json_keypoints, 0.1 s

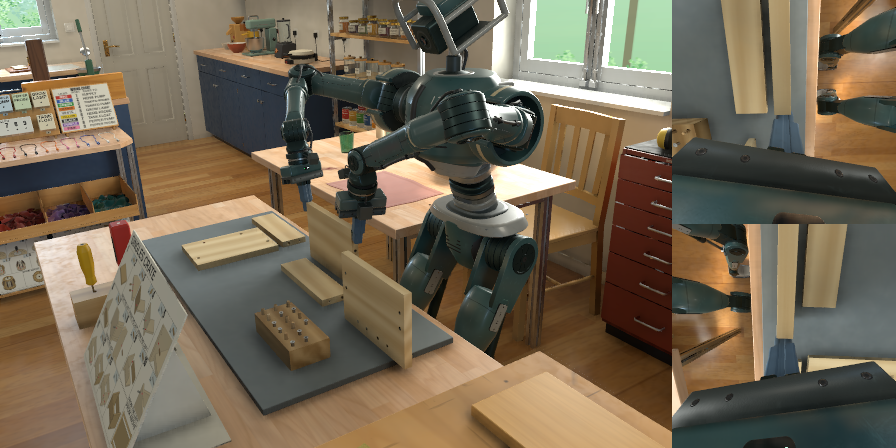R 362 -205 159, 0 23 -97, 97 24 5, 0. L 365 59 158, 0 -22 -98, -96 26 -6, 0. Base. Camera 1064 1236 737, -45 -82 -37, -87 50 -5
{"right": {"points": [361.9, -232.3, 275.4, 351.9, -207.6, 158.0, 371.3, -202.9, 159.1]}, "left": {"points": [364.9, 85.7, 274.8, 354.9, 62.1, 157.1, 374.2, 56.9, 158.2]}, "base": [0.0, 0.0, 0.000]}

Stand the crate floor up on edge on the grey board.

{"right": {"points": [360.8, -225.8, 274.4, 351.0, -196.8, 157.9, 370.7, -191.8, 159.3]}, "left": {"points": [364.7, 78.7, 274.3, 354.9, 50.1, 157.7, 374.1, 44.8, 159.2]}}
